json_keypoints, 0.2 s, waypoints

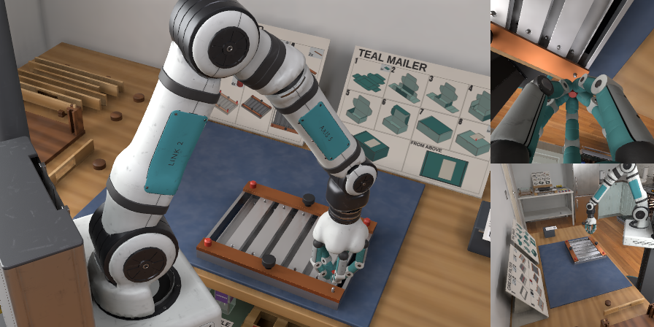R 458 -34 901, 0 0 -100, 14 -99 0, 10, tips 0 -12 146, 12 -4 146, 8 11 147, -8 11 146, -12 -4 147. Base. Camera -183 -720 1833, 42 69 -59, 87 -50 4
{"arm": {"points": [458.4, -34.5, 1021.4, 456.2, -19.1, 901.4, 460.3, -48.9, 901.3], "thumb": [0.0, -12.1, 146.4], "index": [12.5, -4.3, 145.6], "middle": [7.9, 11.3, 146.8], "ring": [-7.9, 10.7, 146.0], "little": [-11.6, -3.6, 146.5]}, "base": [0.0, 0.0, 0.000]}

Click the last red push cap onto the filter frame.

{"arm": {"points": [460.8, -37.8, 1021.5, 459.8, -28.2, 901.5, 462.5, -48.0, 901.5], "thumb": [0.0, 3.9, 136.8], "index": [-7.4, 1.0, 131.8], "middle": [-6.5, -8.3, 131.2], "ring": [5.2, -8.2, 131.0], "little": [10.6, 4.2, 131.4]}, "base": [0.0, -0.1, 0.000]}
